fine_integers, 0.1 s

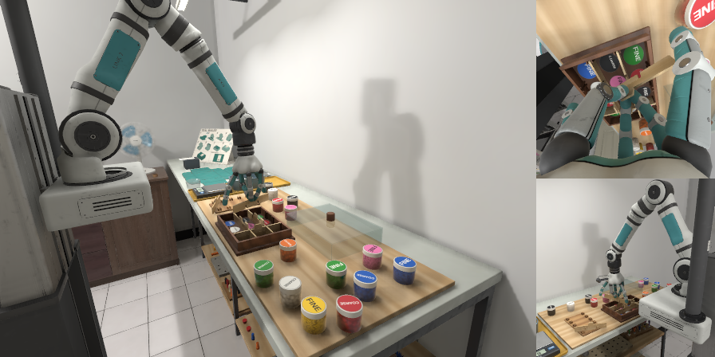R 487 46 975, 2 -8 -100, 26 -96 8, 1, tips 0 -6 145, 89 -29 145, 6 8 148, -5 8 147, -89 -29 145. Base. Camera 138 -745 1264, 45 85 -25, 88 -48 -4
48653,4643,97484,30367,3989,181,84,0,-591,14540,8950,-2945,14455,611,788,14767,-533,772,14690,-8938,-2910,14486,0,0,0

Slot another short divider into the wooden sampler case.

47282,1518,97307,30442,1721,102,1295,0,1589,12933,8913,-2942,14470,-701,-1009,13345,860,-1233,13080,-8949,-2908,14478,3,1,0
